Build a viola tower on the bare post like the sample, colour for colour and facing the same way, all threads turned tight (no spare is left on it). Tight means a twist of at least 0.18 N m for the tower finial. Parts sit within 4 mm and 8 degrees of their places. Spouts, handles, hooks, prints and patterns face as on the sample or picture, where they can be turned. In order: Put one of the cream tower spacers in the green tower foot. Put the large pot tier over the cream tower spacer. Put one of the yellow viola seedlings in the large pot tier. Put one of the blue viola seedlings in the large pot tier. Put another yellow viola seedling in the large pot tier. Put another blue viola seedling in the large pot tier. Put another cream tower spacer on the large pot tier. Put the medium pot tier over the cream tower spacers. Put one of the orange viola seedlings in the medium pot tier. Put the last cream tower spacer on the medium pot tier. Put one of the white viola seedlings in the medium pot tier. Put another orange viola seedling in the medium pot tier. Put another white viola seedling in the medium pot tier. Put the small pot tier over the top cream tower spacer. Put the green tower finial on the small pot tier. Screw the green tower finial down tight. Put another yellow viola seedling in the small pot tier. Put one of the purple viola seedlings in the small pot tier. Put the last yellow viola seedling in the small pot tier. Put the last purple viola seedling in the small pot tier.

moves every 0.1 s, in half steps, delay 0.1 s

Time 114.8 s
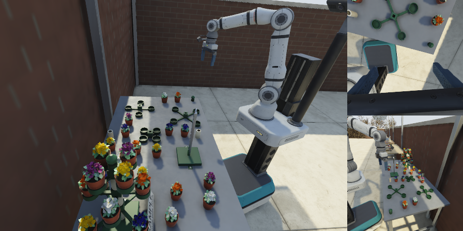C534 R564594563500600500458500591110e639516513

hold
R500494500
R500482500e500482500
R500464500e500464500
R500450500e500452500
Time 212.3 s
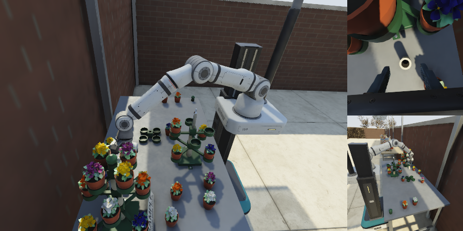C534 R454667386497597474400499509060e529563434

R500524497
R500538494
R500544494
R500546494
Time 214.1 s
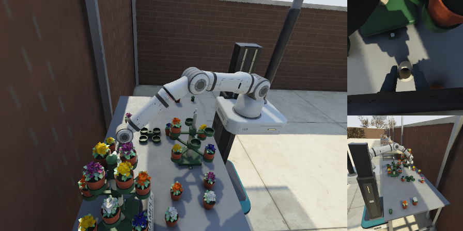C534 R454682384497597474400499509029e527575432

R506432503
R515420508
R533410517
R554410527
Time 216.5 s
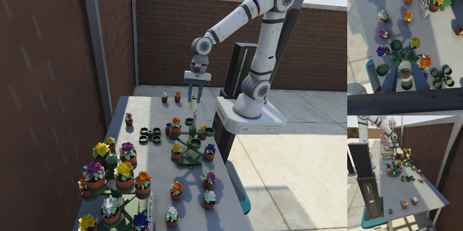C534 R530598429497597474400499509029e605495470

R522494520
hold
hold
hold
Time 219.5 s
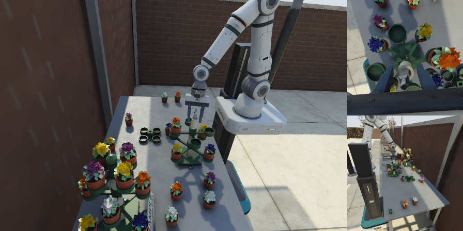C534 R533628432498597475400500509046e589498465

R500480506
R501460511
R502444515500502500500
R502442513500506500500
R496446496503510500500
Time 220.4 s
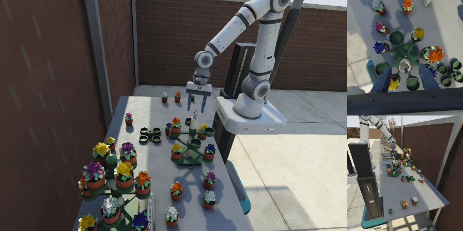C534 R531612428495597477402499519062e599496467

R470542405506532497500
R472554406506536497500
R475558409506538497500
R476558416506538497500
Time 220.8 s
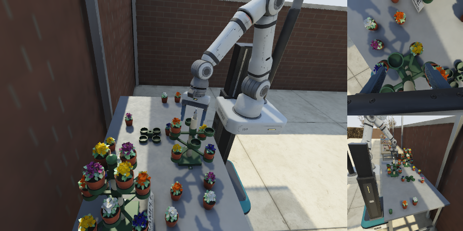C534 R526619412493598482407500538078e589499458

R478556420506540497500
R478554423506540497500
R480552424504540496500
R481552426504540496500
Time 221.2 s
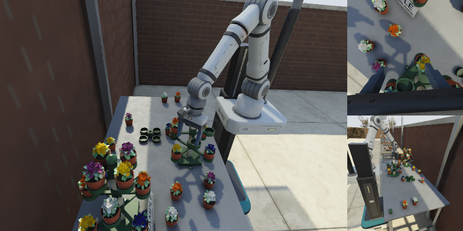C534 R522630396491599489421500561078e578507444

R481552426504540496500
R481552423504538496500
R479554419503538494500
R478556415504538493500
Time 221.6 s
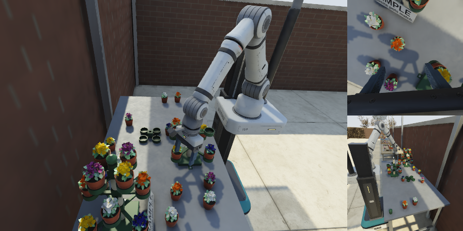C534 R518641380492600495440500580078e570517430

R478560412503538494500
R478560409503536494500
R479560408500532494500
R478556412500528494500
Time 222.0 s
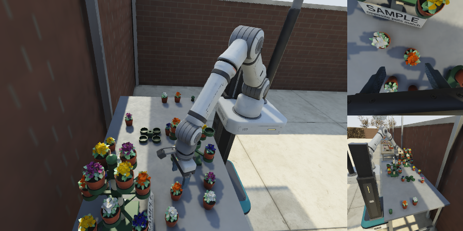C534 R514652363496600499463499593078e563533415

R481552420500524497500
R484540437500518497500
R488530454499512499500
R493514475499506499500
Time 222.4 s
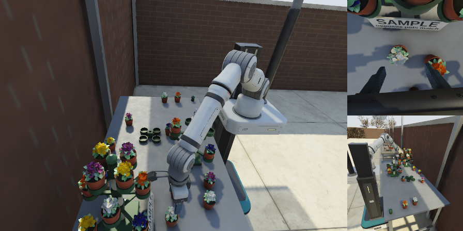C534 R510663347499600500480499598078e559550405

R498506490
hold
hold
R500498500
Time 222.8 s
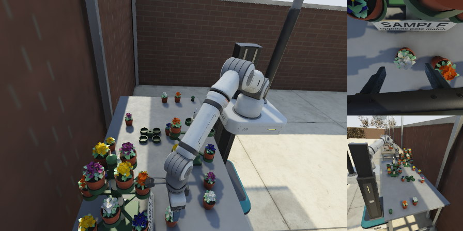C534 R510665343500600500482500598078e558554403

hold
hold
R500498500
hold
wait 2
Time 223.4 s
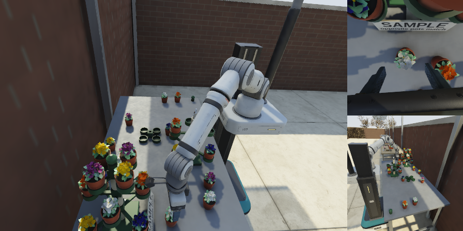C534 R510665343500600500482500598078e558554403

R500514500
R500530500
R500550500
R500558500
R500562503
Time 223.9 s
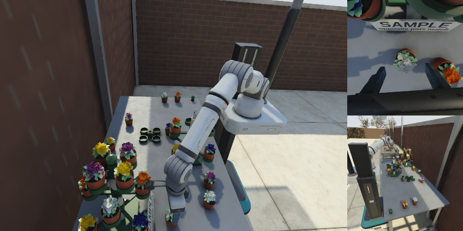C534 R509670343500600500482500598078e558557402

R499558501
R499548501
R500536500500500500473
R500520500
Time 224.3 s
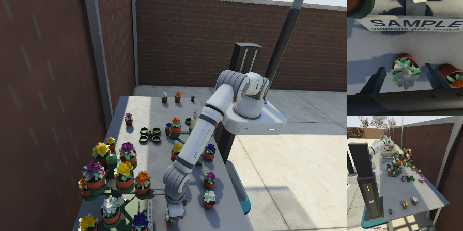C534 R509682343500600500482500598078e556565400

R500512500
hold
hold
hold
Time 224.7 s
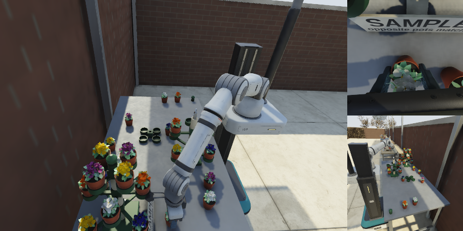C534 R509685343500600500482500598054e555567399

hold
R501500501500500500497
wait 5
R500502500
hold
hold
hold
hold
R500480500
R501458501
R504432504499496501500
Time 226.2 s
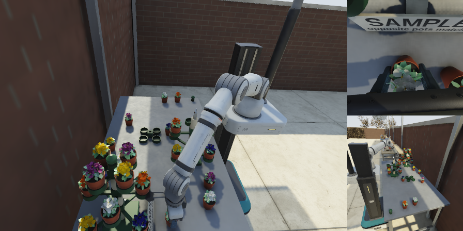C534 R510684344500600500482500598054e555567399

R512420514500490500500
R524406524500484500500
R537400537500480500500
R544396543500476500500
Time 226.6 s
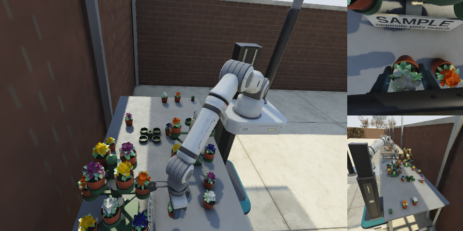C534 R512669346499600500476500597054e559553403

R547398546500474500500
R549400547501472499500
R549402547501474499500
R546406545501478499500
